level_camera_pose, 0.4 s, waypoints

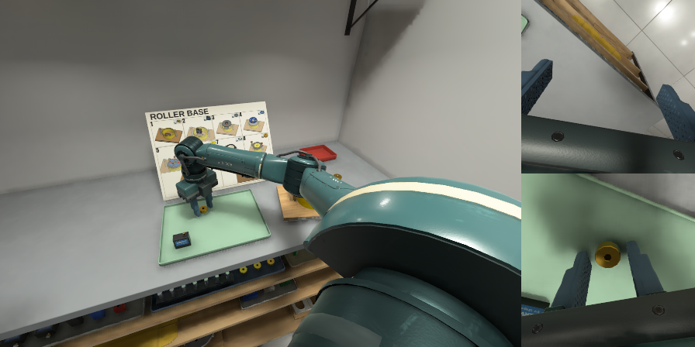R -183 472 483, 1 100 0, 63 0 77, 38. L -372 171 116, 0 100 0, -67 0 -74, 110. Base. Head -48 35. Camera 495, 0 57 82, 100 0 0
R454618371501600500563500577038 L407543279500600500433500426110 B500500500 E500500

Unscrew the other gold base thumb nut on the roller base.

R465604372500600500574500567042
